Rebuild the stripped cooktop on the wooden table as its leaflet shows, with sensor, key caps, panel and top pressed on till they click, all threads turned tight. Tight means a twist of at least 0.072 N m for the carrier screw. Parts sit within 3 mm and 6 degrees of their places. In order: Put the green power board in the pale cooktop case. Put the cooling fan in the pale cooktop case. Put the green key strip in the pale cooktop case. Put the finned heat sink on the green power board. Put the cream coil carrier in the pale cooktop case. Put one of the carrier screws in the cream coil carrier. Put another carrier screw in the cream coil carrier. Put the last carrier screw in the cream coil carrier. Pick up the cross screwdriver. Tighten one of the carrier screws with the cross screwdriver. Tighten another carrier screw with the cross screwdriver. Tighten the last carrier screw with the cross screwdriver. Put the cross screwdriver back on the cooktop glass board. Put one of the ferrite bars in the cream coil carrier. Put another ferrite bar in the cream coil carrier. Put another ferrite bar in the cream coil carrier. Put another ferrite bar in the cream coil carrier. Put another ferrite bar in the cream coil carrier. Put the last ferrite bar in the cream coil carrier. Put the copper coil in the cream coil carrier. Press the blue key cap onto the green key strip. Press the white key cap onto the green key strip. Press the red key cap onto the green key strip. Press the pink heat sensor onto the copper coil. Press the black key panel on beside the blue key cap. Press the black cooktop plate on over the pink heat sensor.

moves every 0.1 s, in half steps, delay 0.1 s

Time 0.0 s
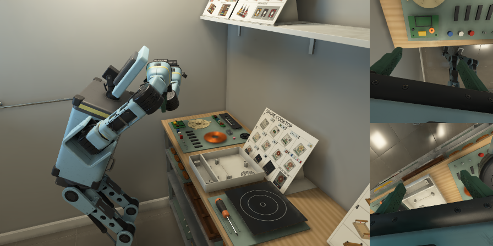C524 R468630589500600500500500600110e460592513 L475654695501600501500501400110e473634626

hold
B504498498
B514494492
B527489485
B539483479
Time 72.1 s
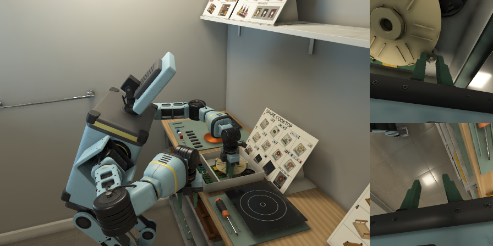C524 R497678454500600500600500500044e450626392 L547704539499600501529501404020e511643606

L487446521
L469458552e488472563
L455474578e479478591
L449490589e470492600
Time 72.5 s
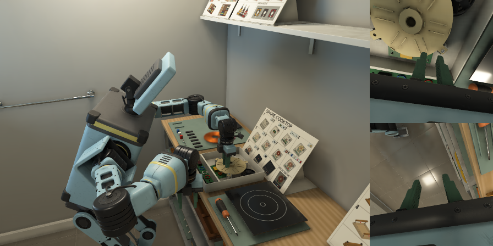C524 R497678454500600500600500500044e450626392 L542694547499600501529501404020e510638613

L445498593e462496602
L445500593500500500500
L445500593
L444502595
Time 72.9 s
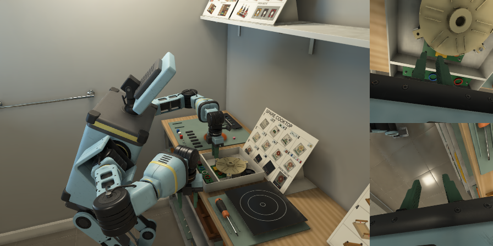C524 R497678454500600500600500500044e450626392 L530693567500600500529500404020e502636635

L445502593
L445500593
L445500593e421498578
L445502593e412496575
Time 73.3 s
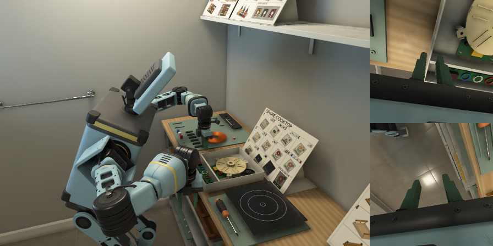C524 R497678454500600500600500500044e450626392 L518693588500600500529500404020e487638655

L445500593
L445500593
L445502593502500500500
L445500593
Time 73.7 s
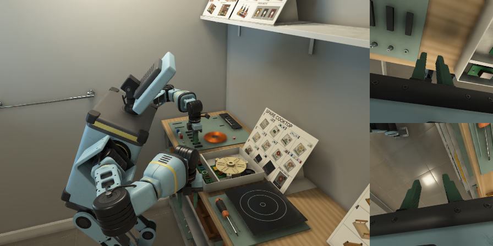C524 R497678454500600500600500500044e450626392 L506693608499600500529500404020e466638670

L447504587
L451512581
L464524562
L482536533
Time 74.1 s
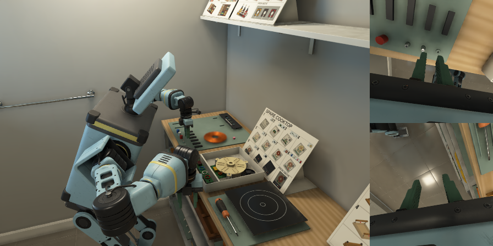C524 R497678454500600500600500500044e450626392 L494695627500600500529500404020e440640679

L495532512
hold
L500502500
hold
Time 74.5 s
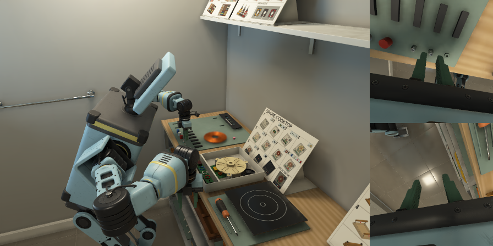C524 R497678454500600500600500500044e450626392 L493700629499600500529500404020e435641679

hold
L494518498500500500503
L490536497
L494540500
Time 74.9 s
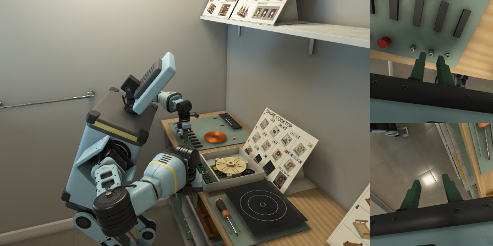C524 R497678454500600500600500500044e450626392 L492703629499600500529500404023e435641679

L498534500
L500520500
hold
L500500500
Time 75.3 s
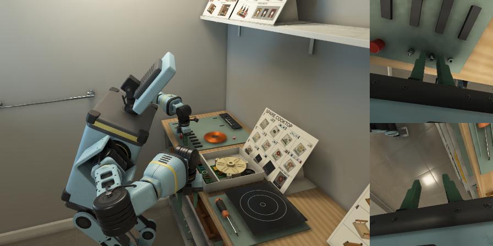C524 R497678454500600500600500500044e450626392 L492709629499600500529500404023e435642679

hold
L500500500500502500477
hold
hold
hold
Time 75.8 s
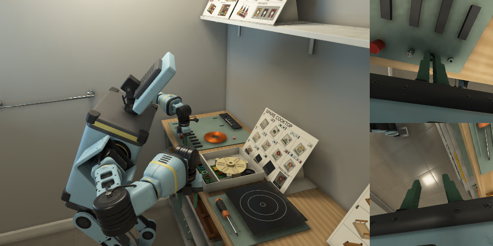C524 R497678454500600500600500500044e450626392 L492709629500600500528500404008e435642679

L500496500
L500474500
L502450498
L511434491
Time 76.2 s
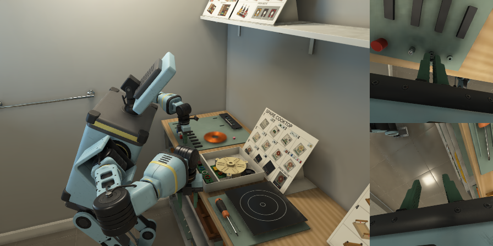C524 R497678454500600500600500500044e450626392 L492705629500600500528500404008e434642679

L523428481
L546448463
L567472448e599490484
L580490440e608484474
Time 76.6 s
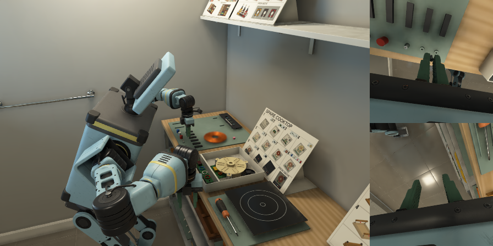C524 R497678454500600500600500500044e450626392 L499692623499600500528500404008e442640678

L582496439e604488464
L580500438e599494458
L580502436e595494449
L582502437e587494447
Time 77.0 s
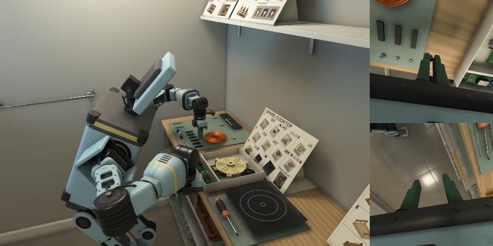C524 R497678454500600500600500500044e450626392 L517692610499600501528501404008e466638670

L582498437
L580500438
L582500437
L582500439
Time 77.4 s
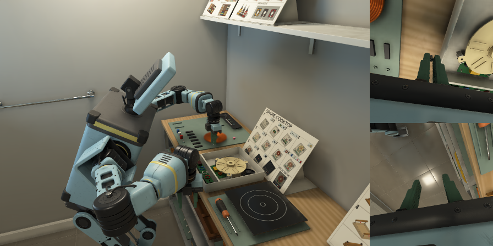C524 R497678454500600500600500500044e450626392 L535691596499600501528501404008e485637657

L580502438
L580502438e555496421
L582500439e551494415
L582500439e545498410
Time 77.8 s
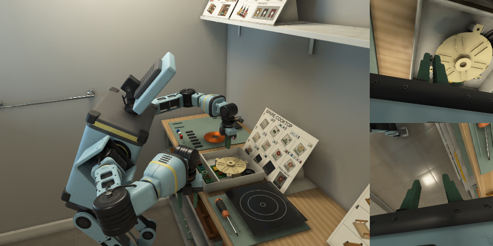C524 R497678454500600500600500500044e450626392 L553691582499600501528501404008e499637640

L580504440e539504406
L573510446e534504404
L561520455e525512413
L538532472
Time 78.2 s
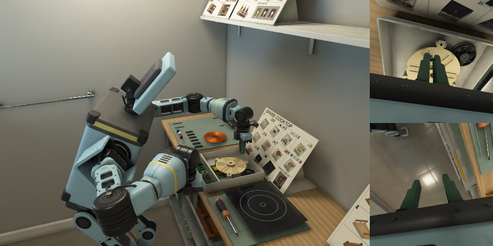C524 R497678454500600500600500500044e450626392 L570693569499600501528501404008e508637618

L515538491
L506522500
L502508502
hold
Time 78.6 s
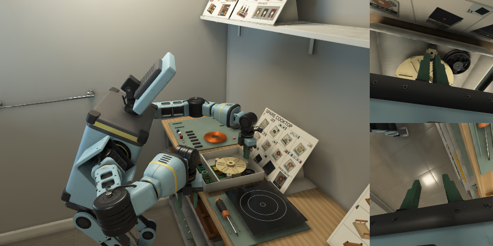C524 R497678454500600500600500500044e450626392 L573698566500600501528501404008e510641610

hold
L498510500500498502500
L498516498
L500512498500500502500
hold
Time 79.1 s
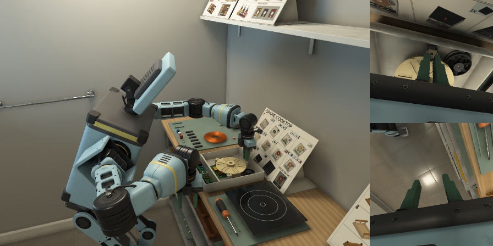C524 R497678454500600500600500500044e450626392 L573700566499600501529501404008e510642610

hold
hold
L500508500
L500514500
L500516500
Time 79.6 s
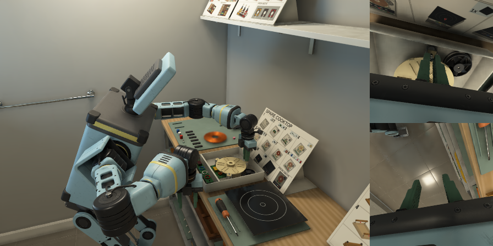C524 R497678454500600500600500500044e450626392 L573701566499600500529501404008e510642609

L500514500
L500510500
hold
hold
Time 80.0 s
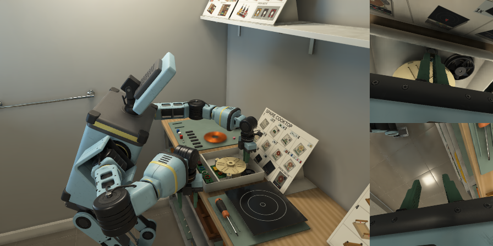C524 R497678454500600500600500500044e450626392 L573704566499600501529501404008e510644609

L500504500500500500512
hold
hold
hold
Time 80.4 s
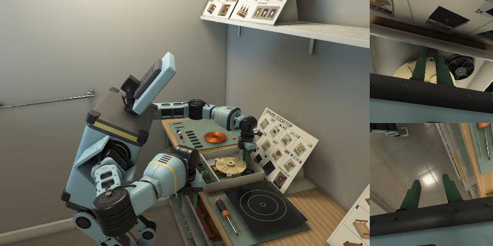C524 R497678454500600500600500500044e450626392 L573704566499600501529501404020e510644609

R512504505500498500500 L498490498
R531510514502494500500 L498466500
R551516523502490500500 L485448515
R566522530502486500500 L460452538e484470569
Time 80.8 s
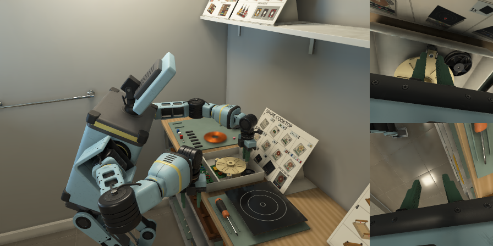C524 R501679456500600501600500503044e453625393 L573699566499600501529501404020e510642610

R576524534502484500500 L439470557e472476597
R578526535502484498500 L428488566e464488602
R578526535504484498500 L424498568e456498600
R578524533504484500500 L424498568e448500597
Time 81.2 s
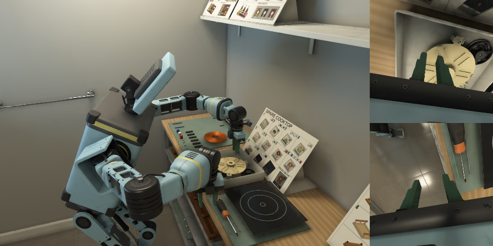C524 R518685464499600503599500515044e467623401 L559694579499600501529501404020e505638629

R574528532502484500500 L422502570e445500589
R568534530502486498500 L420502572e439500585
R553534523502490498500 L422498570
R527542512 L420502570500500502500
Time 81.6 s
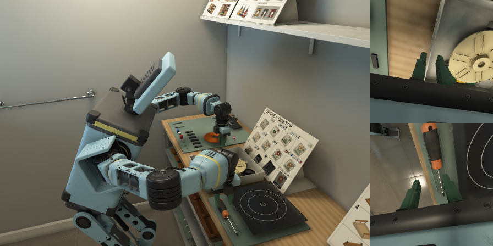C524 R534692471498600505596500526044e480624411 L542694594499600500529501404020e492637649

R510532505500498498500 L422500570
L422500570500500500500
L422500568
L422502568
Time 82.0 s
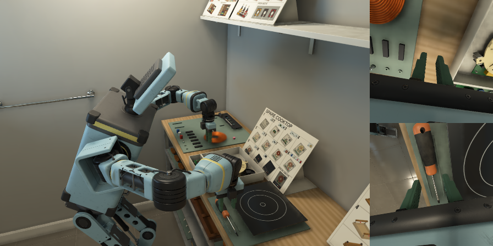C524 R536697472499600505596500528044e484627414 L525693609500600500529500404020e475639665

L424502570
L424500570
L424500568
L424500568
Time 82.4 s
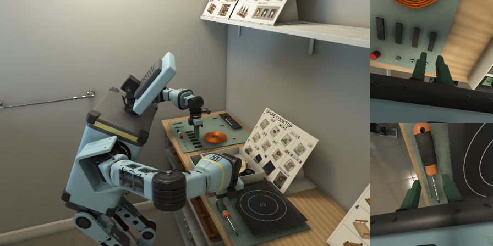C524 R536697472499600505596500528044e484627413 L507694624500600500529500404020e454640676

L428504564
L435514558
L451524543
Re502500500 L475534523e462510500
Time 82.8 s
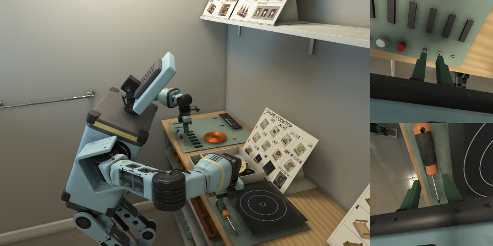C524 R536697472499600505596500528044e484627413 L492696638500600500529500404020e430641680

L492532508
hold
hold
hold
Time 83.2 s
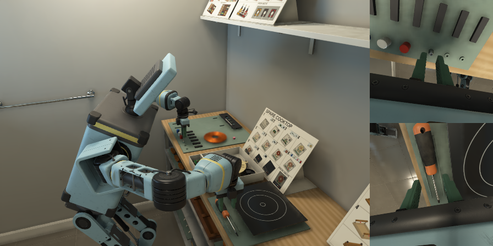C524 R536697472499600505596500528044e484627413 L490701640500600500529500404020e424642679

hold
R500518506 L496518498500500500503
R499536512498502498500 L492536498
R498540508 L496540498
R498536504e508510506 L498534500
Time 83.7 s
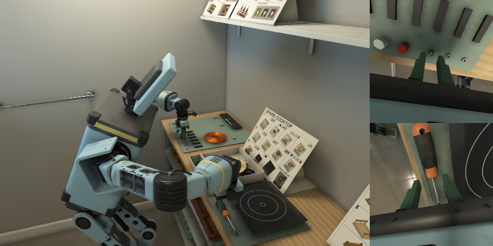C524 R536701473499600504596499527044e485629414 L489705639499600500529500404023e424642679

R500534500e506506506 L500518500
R500532500 L500506500e500498502
R502520500 Le498506502
R498512500
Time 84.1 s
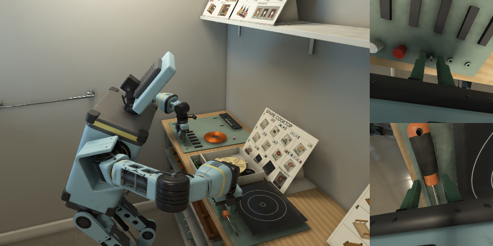C524 R536708474500600504596499527044e486631415 L489709639500600500529500404023e425641680

hold
R500500500
R500500500500500500460 L500500500500500500477
R500500500500500500460
